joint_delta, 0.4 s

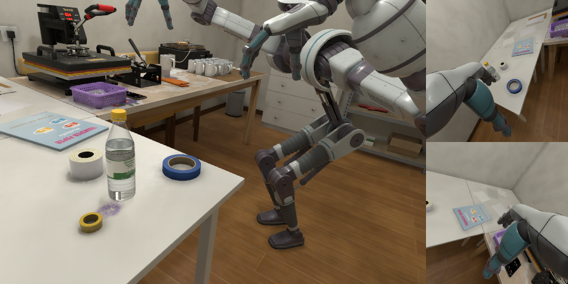R joints 143 20 -77 89 -109 95 -114, 810 66 380, 0 0 -100, 100 0 0, 119, tips 21 -14 152, 30 130 154, 6 130 155. L joints 4 77 72 121 88 -93 23, 514 549 310, 2 -7 -100, -100 -5 -2, 119, tips 21 14 152, 30 -130 154, 6 -130 154. Torso joints 267. Camera 806 1179 410, -23 -88 -41, -97 20 10

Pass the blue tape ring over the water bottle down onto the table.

L477462396497448671602500t500500500
